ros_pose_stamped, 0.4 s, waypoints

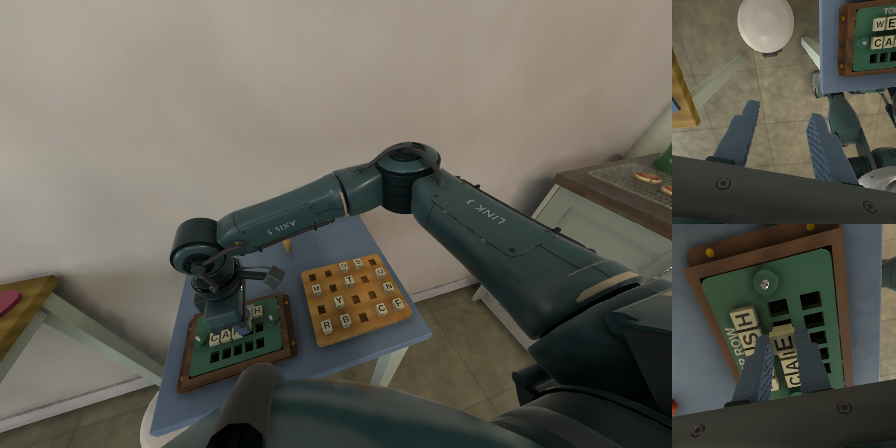R 359 88 68, -1 0 -100, -100 -1 1, 21. L 342 335 283, 0 1 -100, -32 -95 -1, 44. Base. Camera 110 -24 496, 72 -22 -65, -29 -96 0
right_pose: {position: {x: 0.3593, y: 0.0877, z: 0.0678}, orientation: {x: 0.710, y: -0.704, z: -0.002, w: 0.006}}
right_gripper: {position: 0.0208}
left_pose: {position: {x: 0.3415, y: 0.3353, z: 0.2833}, orientation: {x: -0.987, y: 0.163, z: -0.001, w: 0.003}}
left_gripper: {position: 0.0437}
base: {forward: 0.0000, left: 0.0000, turn_left: 0.000}

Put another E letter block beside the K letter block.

right_pose: {position: {x: 0.3600, y: 0.0883, z: 0.0639}, orientation: {x: 0.710, y: -0.704, z: -0.003, w: 0.004}}
right_gripper: {position: 0.0150}
left_pose: {position: {x: 0.3412, y: 0.3350, z: 0.2832}, orientation: {x: -0.987, y: 0.163, z: -0.001, w: 0.003}}
base: {forward: -0.0001, left: 0.0000, turn_left: 0.000}
